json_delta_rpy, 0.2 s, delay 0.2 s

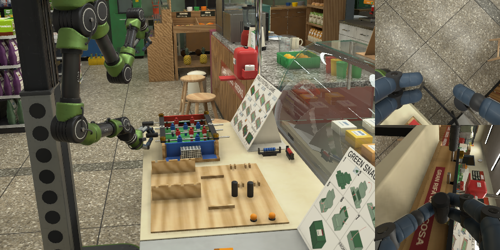R 303 147 861, 55 82 -19, -3 24 97, 14, tips 0 -12 143, 12 19 147, -12 20 147. L 262 706 1169, -21 26 -94, 76 65 1, 36, tips 0 27 129, 12 -26 130, -12 -26 131. Base. Camera 340 -1878 1559, 6 95 -31, 100 -8 -4

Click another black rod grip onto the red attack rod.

{"right": {"position": {"x": -6.1, "y": 0.9, "z": 1.0}, "rotation": {"roll": 3.1, "pitch": -0.1, "yaw": 0.0}, "grip": 0.00, "thumb": {"thumb_x": 0.0, "thumb_y": -2.7, "thumb_z": 1.4}, "index": {"index_x": 0.0, "index_y": 2.1, "index_z": 1.2}, "middle": {"middle_x": 0.0, "middle_y": 2.5, "middle_z": 1.6}}, "left": {"position": {"x": 1.4, "y": 0.1, "z": -0.4}, "grip": 0.28}, "base": {"forward": 0.4, "left": 0.0, "turn_left": 0.0}}
